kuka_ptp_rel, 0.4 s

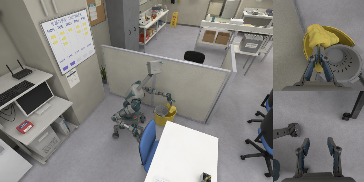R joints -26 3 28 126 -147 59 -18, 185 -384 308, 27 0 -96, -10 -99 -3, 52. L joints 68 26 -36 88 33 -86 -10, 689 208 449, 35 -5 -94, -62 -76 -19, 2. Torso joints 20. Base. Camera 252 -1469 2197, -6 75 -66, 100 8 -1

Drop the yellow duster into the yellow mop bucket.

L: PTP_REL {A1 2.13, A2 2.22, A3 -4.00, A4 -6.46, A5 2.48, A6 5.91, A7 -17.14}
L: GRIP(0.0)
